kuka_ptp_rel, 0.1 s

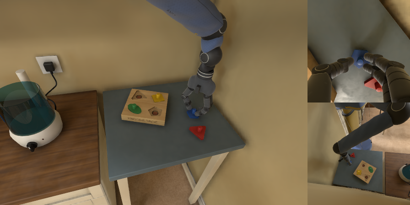R joints 87 27 124 116 62 -17 -19, 245 -729 38, 1 0 -100, -86 51 -1, 24, tips 0 -24 176, 15 23 178, -15 23 178. Torso joints 857. Base. Camera 431 -177 551, 1 -75 -67, -100 -5 5

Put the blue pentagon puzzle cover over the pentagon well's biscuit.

PTP_REL {A1 -0.07, A2 0.00, A3 0.09, A4 0.02, A5 -0.03, A6 -0.09, A7 -0.01}
GRIP(17.2)
SET_thumb({thumb_x 0.0, thumb_y 2.2, thumb_z 0.0})
SET_index({index_x 0.0, index_y -2.1, index_z 0.0})
SET_middle({middle_x 0.0, middle_y -2.1, middle_z 0.0})
